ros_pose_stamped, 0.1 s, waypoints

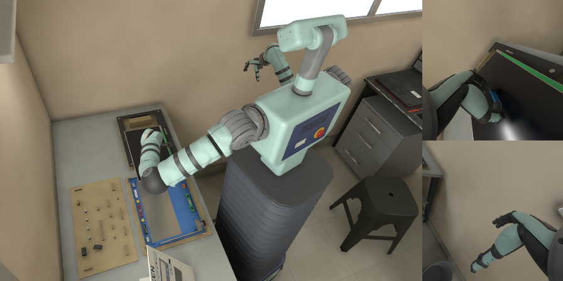R 467 -277 1061, 0 0 -100, 100 0 0, 81, tips 13 -10 103, 18 89 104, 3 90 105. L 417 348 898, 2 3 -100, -96 28 -1, 15, tips 14 -20 91, 14 -57 92, 5 -38 53. Base. Camera -448 761 2005, 51 -45 -73, -59 -80 9
right_pose: {position: {x: 0.4673, y: -0.2767, z: 1.0614}, orientation: {x: -0.707, y: -0.707, z: 0.001, w: 0.001}}
right_gripper: {position: 0.0806}
right_thumb: {thumb_x: 0.0126, thumb_y: -0.0103, thumb_z: 0.1033}
right_index: {index_x: 0.0178, index_y: 0.0890, index_z: 0.1043}
right_middle: {middle_x: 0.0034, middle_y: 0.0896, middle_z: 0.1053}
left_pose: {position: {x: 0.4167, y: 0.3478, z: 0.8976}, orientation: {x: -0.601, y: 0.799, z: 0.007, w: 0.018}}
left_gripper: {position: 0.0151}
left_thumb: {thumb_x: 0.0139, thumb_y: -0.0198, thumb_z: 0.0909}
left_index: {index_x: 0.0141, index_y: -0.0572, index_z: 0.0918}
left_middle: {middle_x: 0.0051, middle_y: -0.0377, middle_z: 0.0527}
base: {forward: 0.0000, left: 0.0000, turn_left: 0.000}

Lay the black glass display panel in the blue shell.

right_pose: {position: {x: 0.4671, y: -0.2769, z: 1.0615}, orientation: {x: -0.707, y: -0.707, z: 0.000, w: 0.001}}
left_pose: {position: {x: 0.3663, y: 0.3632, z: 0.8970}, orientation: {x: -0.608, y: 0.794, z: -0.001, w: 0.002}}
left_gripper: {position: 0.0012}
left_thumb: {thumb_x: 0.0148, thumb_y: -0.0328, thumb_z: 0.0852}
left_index: {index_x: 0.0167, index_y: -0.0428, index_z: 0.0849}
left_middle: {middle_x: 0.0050, middle_y: -0.0372, middle_z: 0.0534}
base: {forward: 0.0001, left: 0.0001, turn_left: 0.000}
